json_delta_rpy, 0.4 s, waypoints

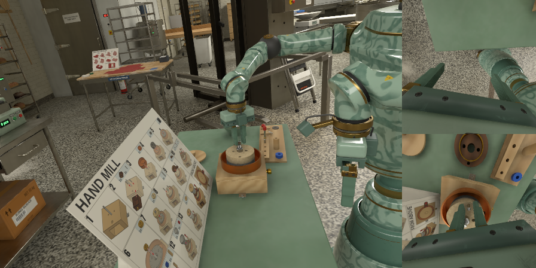R 522 -83 140, 0 0 -100, -95 -32 0, 20. L 334 331 219, 0 0 -100, -39 -92 0, 108. Base. Camera 582 825 598, 8 -91 -41, -99 -2 -14

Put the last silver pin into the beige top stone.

{"right": {"position": {"x": -25.4, "y": -39.1, "z": 25.4}, "rotation": {"roll": 0.2, "pitch": 0.1, "yaw": 0.6}, "grip": 0.21}, "left": {"position": {"x": 0.5, "y": -0.6, "z": 0.8}}, "base": {"forward": -0.1, "left": 0.2, "turn_left": 0.0}}
